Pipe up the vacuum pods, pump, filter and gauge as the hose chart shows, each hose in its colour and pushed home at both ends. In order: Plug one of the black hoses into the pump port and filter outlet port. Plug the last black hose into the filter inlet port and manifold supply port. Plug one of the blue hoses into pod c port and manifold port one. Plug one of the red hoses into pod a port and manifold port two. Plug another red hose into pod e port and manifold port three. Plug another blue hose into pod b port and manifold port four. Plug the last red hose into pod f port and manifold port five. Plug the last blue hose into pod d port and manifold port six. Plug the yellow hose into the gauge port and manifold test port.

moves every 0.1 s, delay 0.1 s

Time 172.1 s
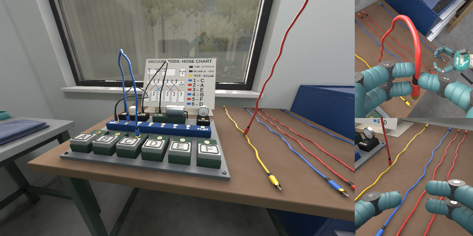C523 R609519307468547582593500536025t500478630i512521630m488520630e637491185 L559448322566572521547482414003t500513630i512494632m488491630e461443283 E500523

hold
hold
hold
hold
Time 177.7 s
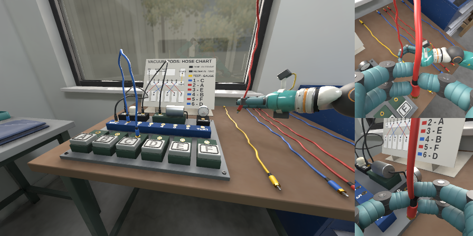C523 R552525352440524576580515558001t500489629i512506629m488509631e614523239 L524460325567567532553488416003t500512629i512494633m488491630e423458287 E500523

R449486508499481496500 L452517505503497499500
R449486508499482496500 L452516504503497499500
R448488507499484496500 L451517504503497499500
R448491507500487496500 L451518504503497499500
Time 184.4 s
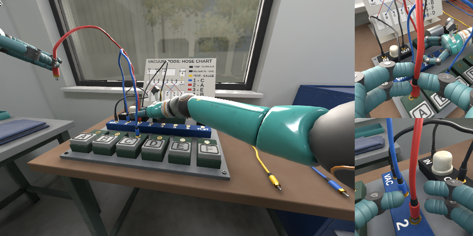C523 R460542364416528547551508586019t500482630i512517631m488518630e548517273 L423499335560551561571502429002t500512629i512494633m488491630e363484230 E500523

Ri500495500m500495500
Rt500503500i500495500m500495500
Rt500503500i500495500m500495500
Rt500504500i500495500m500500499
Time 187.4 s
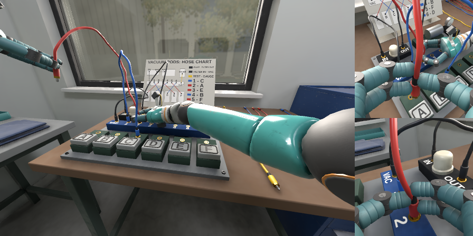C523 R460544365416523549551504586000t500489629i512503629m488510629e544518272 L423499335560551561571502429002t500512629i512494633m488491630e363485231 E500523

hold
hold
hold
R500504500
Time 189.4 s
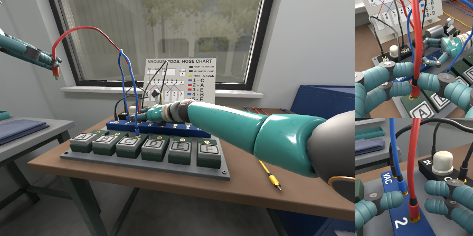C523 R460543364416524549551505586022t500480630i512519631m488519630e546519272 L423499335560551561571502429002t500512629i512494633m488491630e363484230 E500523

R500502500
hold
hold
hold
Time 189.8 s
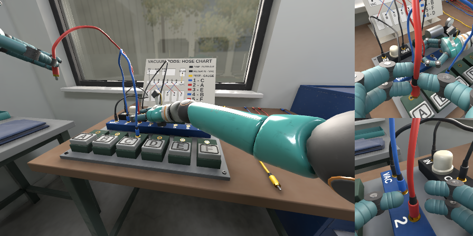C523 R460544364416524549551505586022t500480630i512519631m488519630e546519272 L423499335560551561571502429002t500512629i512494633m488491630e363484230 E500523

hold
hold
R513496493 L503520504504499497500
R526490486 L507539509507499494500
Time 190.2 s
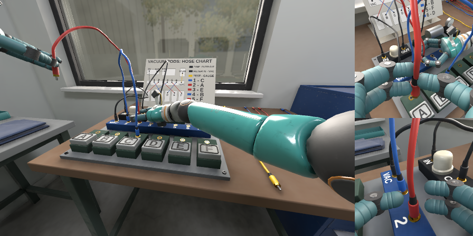C523 R460544364416524549551505586022t500480630i512519631m488519630e546519272 L423499335560551561571502429002t500512629i512494633m488491630e363484230 E500523

R532485482500500500500e548516490 L509547510508499494500
R532478482500500500500 L508544510508499494500t500490495i500510493m500508496
R534476482498501500500 L507542509507499495500
R537476483496503499500t500504500i500496500m500496500 L507540508505499496500t500491495
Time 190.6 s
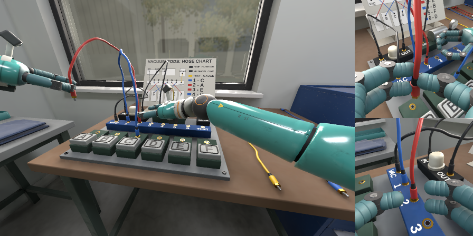C523 R472537357416524549551504586022t500480630i512519631m488519630e565524268 L427516339563538567572503430002t500512629i512494633m488491630e367501229 E500523

R542475484494504498500t500504498i500496498m500497499e543498490 L506535507504500497500t500494497i500507495m500505498
R545478485491506498500t500502500i500497500m500497500 L506531506502500498500t500495498
R548481487488508498500t500504498i500496498m500496499 L505529506
R550484489486510497500t500509495i500492496m500492496 L505526505t500494497
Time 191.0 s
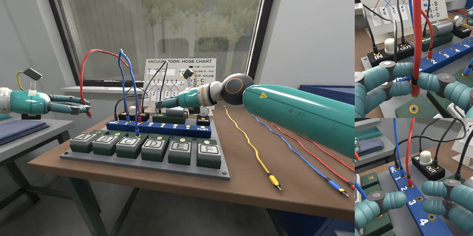C523 R490527350420530552557510581016t500483629i512516630m488516630e584524264 L429531342565531569572504431003t500512629i512494633m488491631e374515229 E500523

R551487489485510496500t500501499i500498499m500498499 L504515503
R551487490485510496500t500497503i500502502m500502502 Lt500493496i500508495m500507497
R552487490485511496500t500495504m500504503e529484492 Lt500492495i500508494m500507496
R552488490484511495500e527482492 Li500509494
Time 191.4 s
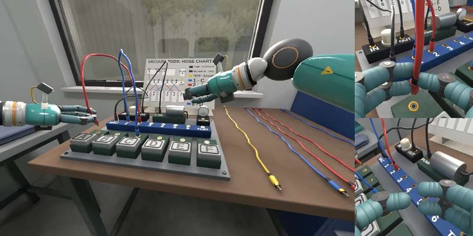C523 R512521345431545556569522568009t500486627i512512629m488513629e600518260 L431537344565531570572504431003t500512630i512494633m488490631e378520230 E500523

R551488490484510495500
R551488490485510496500
R550492490485511495500
R548496490485510494500
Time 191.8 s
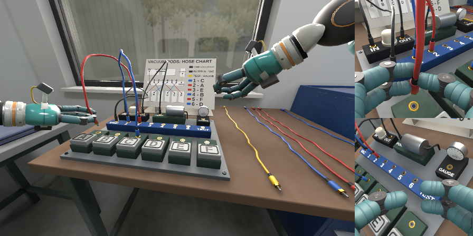C523 R535516340443562554581531550014t500484630i512515631m488515631e612510256 L431538344565531570572504431002t500512629i512495632m488490631e378520230 E500523

R546500491485509493500
R545505491485510492500
R543508491486510492500
R542512491486509491500e508487497
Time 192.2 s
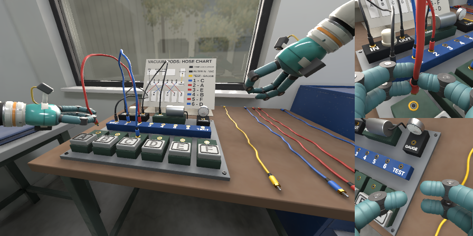C523 R556516336458578546590531530014t500484630i512515631m488515631e620500253 L431538344565531570572504431002t500512629i512495632m488490631e377520230 E500523

R541514492485508491500
R541514492485508491500
R542513492486509490500
R541513491486509490500
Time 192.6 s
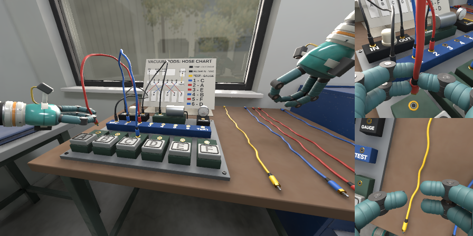C523 R574522332474591533596524511014t500484630i512515631m488515631e623494251 L431538344565531570572504431002t500512629i512495632m488490631e377519230 E500523

R541514491485509491500
R540514492486508491500
R537517493487508491500
R531520494489507492500
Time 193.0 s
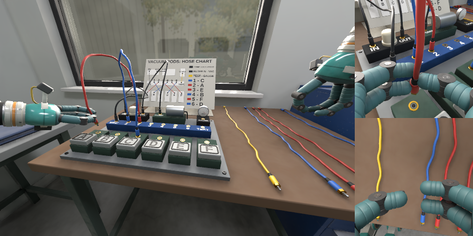C523 R593528328490598515599511494014t500484630i512515631m488515631e624490252 L431537344565531570572504431002t500512629i512495632m488490631e377519230 E500523

R524525495491505494500
R518530496494504496500
R510535497497502498500
R505536498499501499500e496517498
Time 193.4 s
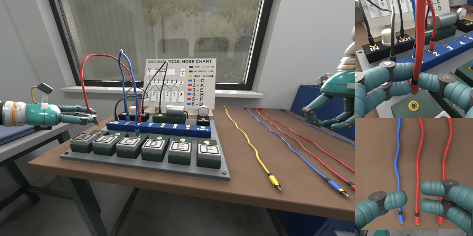C523 R604539325499600502599501485014t500484630i512515631m488515631e623491253 L431537344565531570572504431002t500512629i512495632m488490631e377519230 E500523

R501523500500500499500e496513499
hold
hold
hold
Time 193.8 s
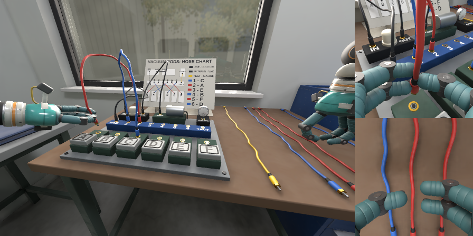C523 R605549325500600500599500484014t500484630i512515631m488515631e622496252 L431537344565531570572504431002t500512629i512495632m488490631e377520230 E500523

hold
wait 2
R500499500
hold
hold
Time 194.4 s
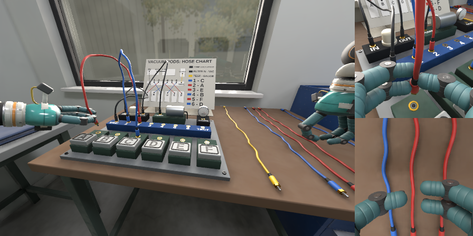C523 R605549325500600501599500484014t500484630i512515631m488515631e622496252 L431538344565531570572504431002t500512629i512495632m488490631e377520230 E500523

hold
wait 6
L499502500497500502500
L499504501494500505500
L500504501493499506500
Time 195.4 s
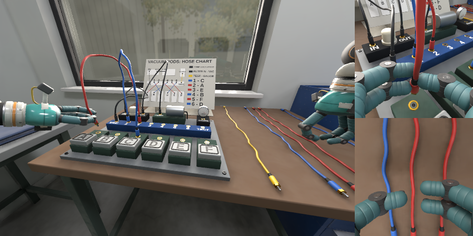C523 R605549325500600501599500484014t500484630i512515631m488515631e622496252 L431538344564533569572503431002t500512629i512495632m488490631e377519230 E500523

L500506501493499506500
L500506500493500506500
L500506500494500505500
L500505500496500503500
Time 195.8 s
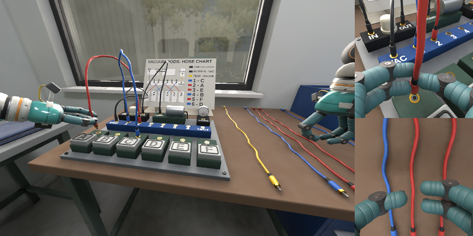C523 R605549325500600501599500484014t500484630i512515631m488515631e622495252 L431541344561545565572503431002t500512629i512495632m488490631e374512234 E500523

L500505500
L500507500
L500508500
L500505500
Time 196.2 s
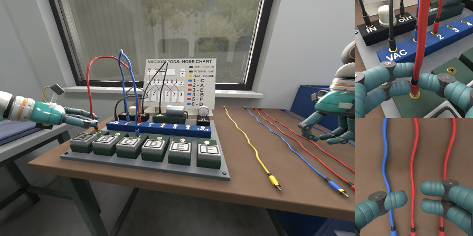C523 R605549325500600501599500484014t500484630i512515631m488515631e622495252 L431543344559549564572502431002t500512629i512495632m488490631e374511235 E500523

hold
Lt500490495i500509494m500508496
Lt500489494i500510493m500509495
Li500511493m500510495
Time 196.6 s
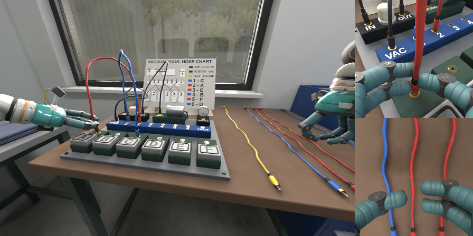C523 R605549325500600501599500484014t500484630i512515631m488515631e622496252 L431544344559549564572502431002t500512629i512495632m488491631e374512235 E500523

hold
hold
L499505500499500502500t500487492i500512492m500511494
L499509500499501503500t500486491i500513491m500512493
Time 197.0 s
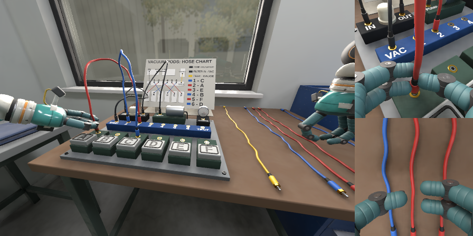C523 R605549325500600501599500484014t500484630i512515631m488515631e622496252 L431544344559549564572502431002t500512629i512495632m488491631e374512235 E500523

L499512500
L499515500499500501500
L499517499
L498519498
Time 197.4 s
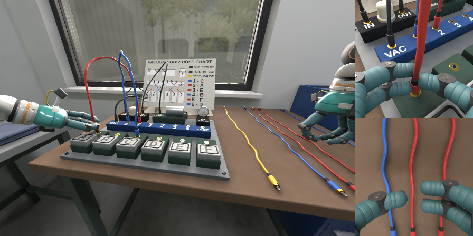C523 R605549325500600501599500484014t500484630i512515631m488515631e622496253 L431546345559550564572504431002t500512629i512495632m488491630e375512236 E500523

L498516499
hold
L498511499
L498508499
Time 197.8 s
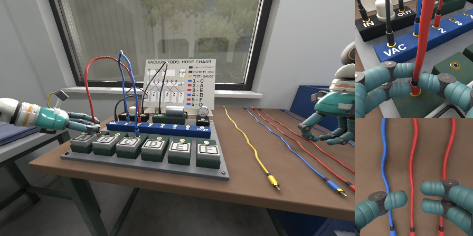C523 R605549325500600501599500484014t500484630i512515631m488515631e622496253 L431547345559550564572504431002t500512628i512496631m488491630e375513236 E500523

L498507499
hold
hold
hold
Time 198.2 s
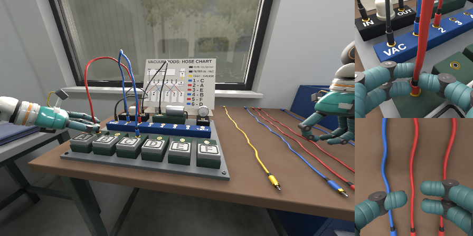C523 R605549325500600501599500484014t500484630i512515631m488515631e622496252 L431547345558551563572504431002t500512629i512496631m488491630e375512236 E500523

L499503500
L499500500500500500500
L499499500
Lt500486492i500512492
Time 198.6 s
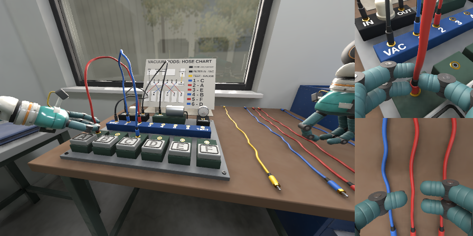C523 R605549325500600501599500484014t500484630i512515631m488515631e622495252 L431547344558551563572503431002t500512629i512496631m488491631e375512236 E500523

Lt500491495i500506495m500507496
Lt500500499i500495498m500498499
R500501500 Lt500507501i500487499m500491500
Lt500509501i500486499m500490500
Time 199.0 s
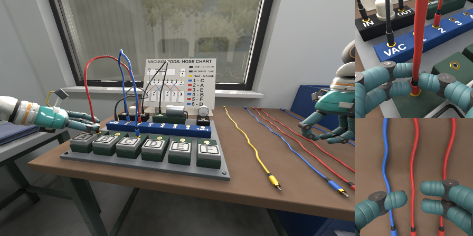C523 R605548325500600501599500484014t500484630i512515631m488515631e622495252 L431546344559551563572504431003t500512629i512494631m488491630e375512236 E500523

Lt500509502i500488500m500491501
Lt500504500i500495500m500496500
Lt500501500m500499500
L501501500t500499499
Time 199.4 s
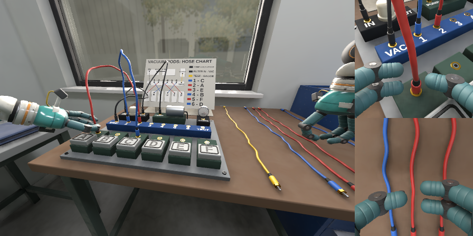C523 R605548325500600501599500484014t500484630i512515631m488515631e622495252 L431546344558551563572504431024t500521630i512480630m488481631e375512236 E500523

Lt500499500
hold
hold
hold
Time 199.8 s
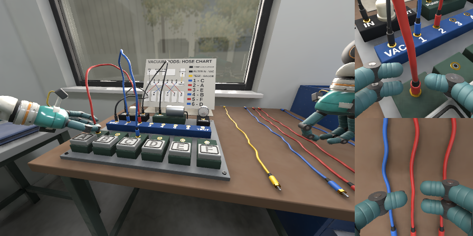C523 R605549325500600501599500484014t500484630i512515631m488515631e622495252 L431546344558551563572504431023t500520629i512480630m488481631e375512236 E500523

hold
hold
R499512500499499500500 L491499490
R498523500 L481497479
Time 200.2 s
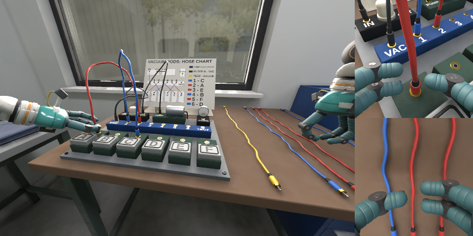C523 R605549325500600501599500484014t500484630i512515631m488515631e622495252 L431546344559551563572504431023t500520630i512480630m488481631e375512236 E500523

R498525500499498500500 L476493474
R500521500 L477488474
R500518500 L479482477
R500514500 L482475480499501501500
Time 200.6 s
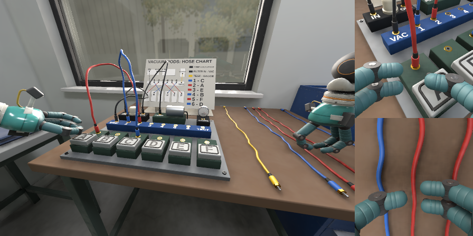C523 R605558325500600499599500487014t500484630i512515631m488515631e620499253 L422543335558551563572504431023t500520630i512480630m488481631e369508225 E500523

R500509500 L486466485498500502500
R500507500t500505500i500496500m500496500 L490459489497500502500
Rt500506500i500495500m500495500 L495452495496500503500
R500504499m500495500 L500449500495500504500
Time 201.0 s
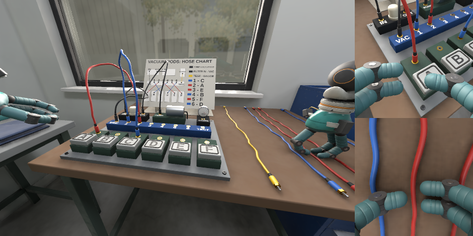C523 R605562326500600500599500487012t500485629i512514630m488515631e620501253 L415529327557554562572504431023t500520630i512480630m488481631e362495219 E500523

Rt500504500i500496500m500495500 L504447503496501504500
Ri500496500m500495500 L505447505496501504500
Rt500503501i500496501 L506447507496500503500
Ri500496500m500495500 L508447508497500502500
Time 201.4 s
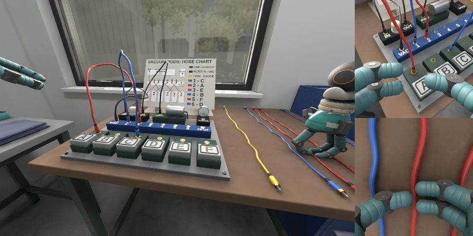C523 R605562326500600500599500487002t500490629i512509630m488509630e620501253 L416507328554561558571504430023t500520630i512480630m488481631e361480224 E500523

Rt500499500i500495500m500495500 L510449510
Ri500495500m500494500 L511448512
Ri500495500 L511450513
Ri500495500m500494500 L511453512
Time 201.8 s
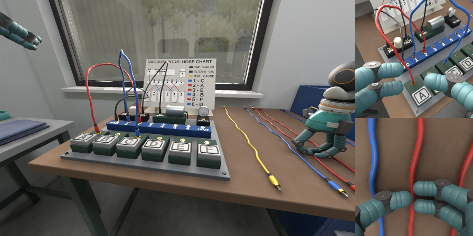C523 R605562325501600500599499486000t500489630i512507631m488506631e620501253 L420485332552564556571503430023t500520630i512480630m488481631e363472233 E500523

Ri500495500 L507470507
Ri500499499m500499499 L502490503
Rt500505498i500497498m500497498 L500500501
Rt500507496i500496497m500495496 L500500501500500500500
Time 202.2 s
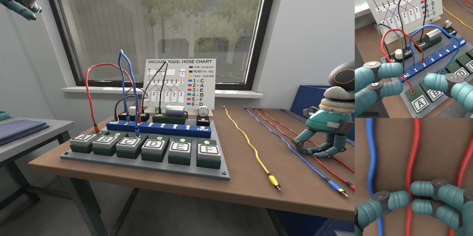C523 R605562325501600500599499486000t500487630i512505631m488504632e620501253 L422472335552564556571503430023t500520630i512480630m488481631e366469241 E500523

Rt500508496i500494497m500493496
hold
hold
hold
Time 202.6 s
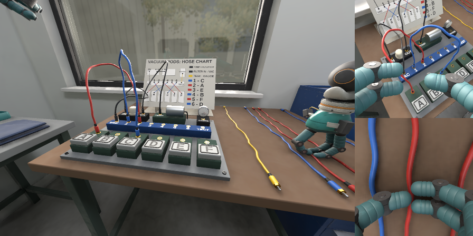C523 R605562325500600500599500486000t500489629i512505630m488504631e620501253 L423472335552564556571503430023t500520630i512480630m488481631e366468241 E500523

hold
L501501501
hold
hold
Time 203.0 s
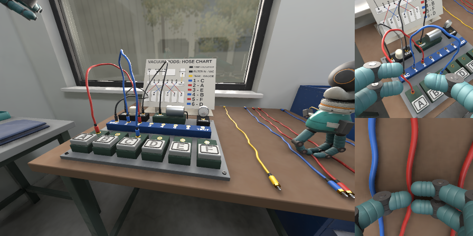C523 R605562325501600500599499486000t500489629i512505630m488504631e620501253 L423472335552564556571503430023t500520630i512480630m488481631e366469241 E500523

L500500501
hold
R499503500 L512500501501501501500t500501500i500499500m500499500
R500502500 L534500501502503502500
R500501500 L551500500504505502500
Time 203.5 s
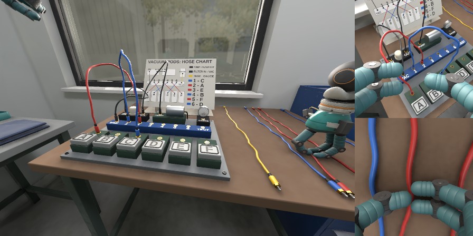C523 R605562325501600500599499486000t500489629i512505630m488504631e620501253 L426472336552564556571505429023t500521630i512480630m488481631e367469242 E500523

L555500500504506502500m500499500
L555501500504506502500
L554501500504506502500
L555501500504506502500
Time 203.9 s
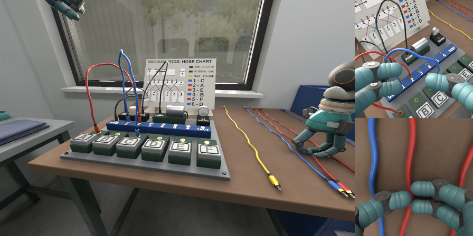C523 R605562325500600500599499486000t500489629i512505631m488504631e620501253 L450472335555562556564511424025t500521630i512480630m488480631e372471252 E500523

L554501500504506502500
R500494500500500500500 L554501500504506502500
R500481501 L555501500504506502500
R499470503502499500500 L554500500503505501500
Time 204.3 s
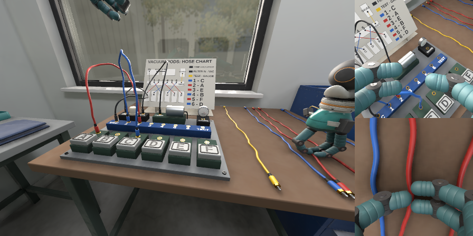C523 R605560325501600499599499487000t500489629i512505631m488504631e620500253 L474472335558561554556518419025t500521630i512480630m488479631e383472265 E500523

R498468505504498500500 L553502500502504499500
R496469508506497501500 L554504500500503497500
R495469512508496501500 L554505500498502495500
R493470516511494502500 L553505499496500492500
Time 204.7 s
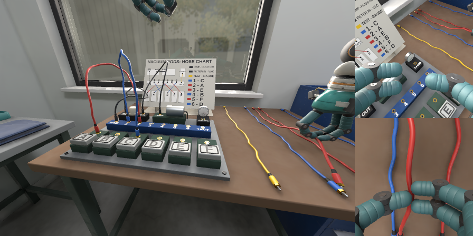C523 R604546328500600507599501490000t500489629i512505631m488504631e622495252 L497473335562559552552518416025t500521630i512480630m488479631e397472277 E500523

R491471519514493502500e504496497 L553506499495499490500
R490472521516493502500 L553507499494499489500
R490472521516492502500 L553508499493499489500
R490471521516492502500 L554506499493499489500
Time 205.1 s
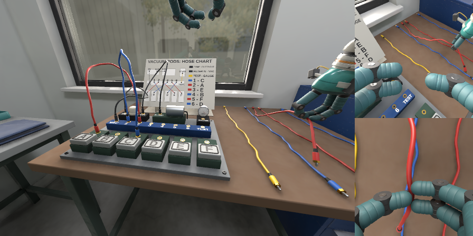C523 R600533337496596528600504501000t500489629i512505631m488504631e624492251 L521475334570553547554503416025t500521630i512480630m488479631e413476284 E500523

R490472520516492502500 L554507499494499490500
R488471519516492502500 L552509499494499490500
R486469516516492503500 L550510500494498489500
R483467512516492503500 L545516500495498491500
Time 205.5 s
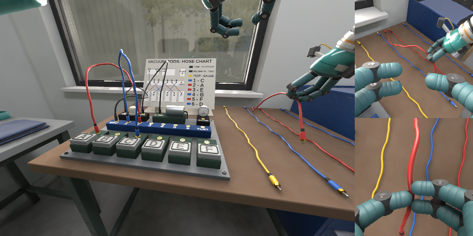C523 R594520346489587548599505514000t500489629i512505631m488504631e625490250 L544478333577547543554486417025t500521630i512480630m488479631e431480288 E500523

R481466509516492503500 L538523501496499493500
R479465507516491503500 L529532502497500494500
R478465505516491503500e501503496 L521540503498499496500
R477464504516492503500e500504498 L515547503499499498500
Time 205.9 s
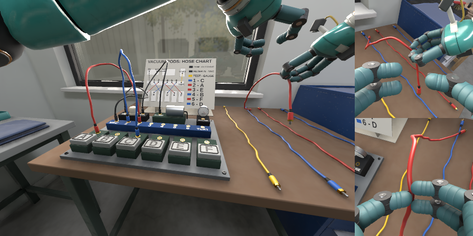C523 R586504350478573565596503528000t500489629i512505631m488504631e627489249 L559489333581541541553476419025t500521630i512480630m488479631e444488287 E500523

R477464504516492503500 L511551503
R483473503512493502500 L506542503
R491485502 L502520501
L500504500
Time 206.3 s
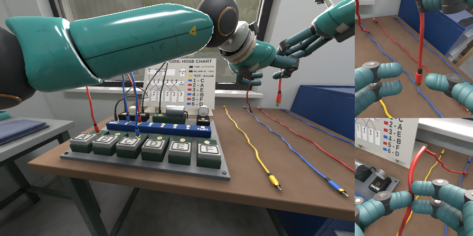C523 R577491351469558575592500538000t500489629i512505631m488504631e627490248 L564507335582541541553475419025t500521630i512480630m488479631e448499283 E500523

R500501500500500501500
hold
hold
L500500500
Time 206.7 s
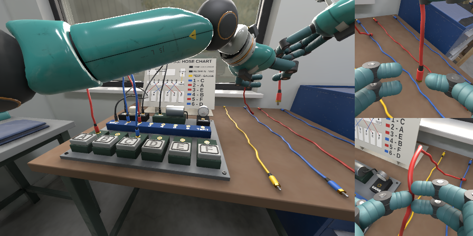C523 R577491352468558575592500538000t500489629i512505631m488504631e627490248 L564507335582541541553475419025t500521630i512480630m488479631e448499283 E500523

hold
L506504500500501501500
L515510499500502502500
L519513500500502502500
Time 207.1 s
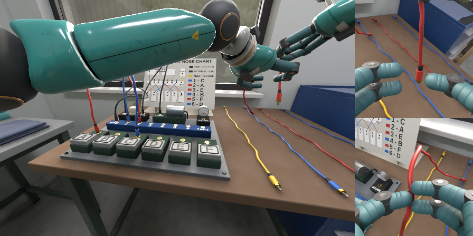C523 R577491352468558575592500538000t500489629i512505631m488504631e627490248 L566508335582541540553475419025t500521630i512480630m488479631e449499283 E500523

L518512501500501502500
L515510502500501502500
L513508503
L512507504
